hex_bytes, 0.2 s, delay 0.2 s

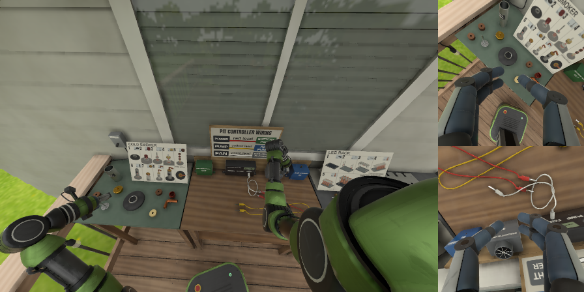R 359 771 508, 0 100 0, -98 0 20, 24, tips 0 -21 145, 12 20 147, -12 20 147. L -490 593 253, -25 82 52, 81 -12 57, 23, tips 0 20 145, 12 -20 147, -12 -20 147. Base. Head -17 46. Camera 973, 0 72 69, 100 0 0

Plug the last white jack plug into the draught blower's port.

8107E38507BA72C972CF68008008008008008008008008007FF7FB7FF800800800D0D800800800800800800800800800800800800800800
